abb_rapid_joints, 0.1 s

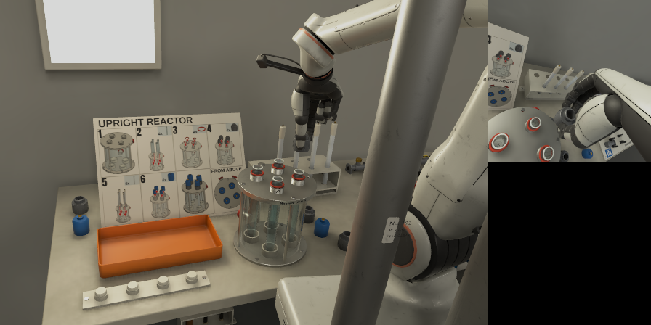R joints -19 -19 130 -51 54 49, 496 68 284, 1 -1 -100, 91 -41 2, 32, tips 22 42 176, 34 96 178, 9 95 178, -15 61 79, -31 59 72. Torso joints 494. Base. Camera -405 374 642, 89 -16 -42, -15 -99 7
MoveAbsJ [-19.2,-18.8,129.5,-50.5,53.9,49.3], vmax, fine, tool0;
g_MoveTo 32.2;
Set_thumb [22.0,41.6,176.1];
Set_index [34.0,95.6,177.9];
Set_middle [8.7,94.6,177.7];
Set_ring [-14.7,61.1,79.4];
Set_little [-31.4,59.1,72.3];
Set_torso [493.9];
Set_base [0.0,0.0,0.0];

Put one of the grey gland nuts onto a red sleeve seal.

MoveAbsJ [-26.0,-20.0,128.6,-49.5,56.7,47.5], vmax, fine, tool0;
g_MoveTo 17.4;
Set_thumb [23.9,66.3,168.2];
Set_index [32.0,82.1,173.9];
Set_middle [8.4,80.9,172.8];
Set_ring [-15.0,61.6,79.0];
Set_little [-30.3,59.1,72.8];
